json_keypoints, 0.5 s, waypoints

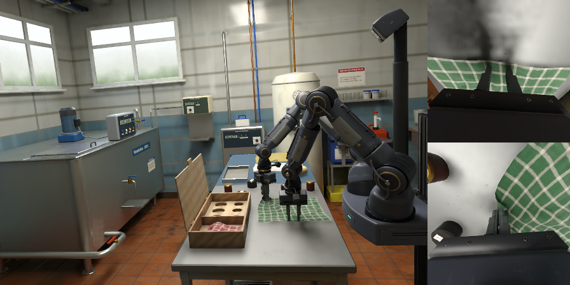R 499 -267 897, 0 0 -100, -69 72 0, 1. L 385 -30 875, 0 -21 -98, 100 -1 0, 29. Base. Camera 468 1398 1433, 16 -98 -15, -99 -15 -8
{"right": {"points": [499.6, -267.4, 1016.6, 506.9, -274.7, 896.6, 492.0, -259.2, 896.7]}, "left": {"points": [384.8, -4.2, 992.1, 408.8, -30.2, 874.9, 360.2, -29.7, 874.9]}, "base": [0.0, 0.0, 0.000]}

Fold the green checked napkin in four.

{"right": {"points": [505.1, -272.7, 1003.5, 513.1, -280.8, 883.4, 496.7, -263.8, 883.5]}, "left": {"points": [384.5, -3.7, 988.2, 408.2, -29.7, 871.0, 359.6, -29.2, 871.1]}, "base": [-0.1, 0.0, 0.000]}
